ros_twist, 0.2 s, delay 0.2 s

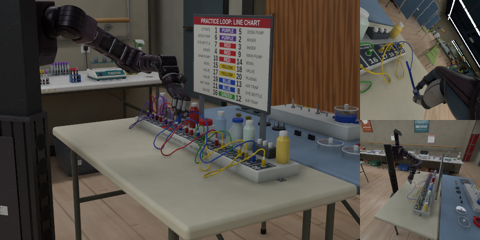R 50 -560 172, -18 6 -98, -61 -79 7, 1, tips 11 29 104, 16 47 106, 5 38 53, -8 36 47, -19 35 43. Base. Camera -1453 -1005 526, 93 28 -22, 28 -96 0

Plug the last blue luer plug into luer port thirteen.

twist: {linear: {x: 0.159, y: -0.030, z: 0.042}, angular: {x: -0.55, y: -0.85, z: 0.04}}
gripper: {position: 0.000}
thumb: {thumb_x: 0.000, thumb_y: 0.000, thumb_z: 0.000}
index: {index_x: 0.000, index_y: 0.000, index_z: 0.000}
middle: {middle_x: 0.000, middle_y: 0.000, middle_z: 0.000}
ring: {ring_x: 0.000, ring_y: 0.000, ring_z: 0.000}
little: {little_x: 0.000, little_y: 0.000, little_z: 0.000}
cmd_vel: {linear: {x: 0.000, y: 0.000}, angular: {z: 0.00}}
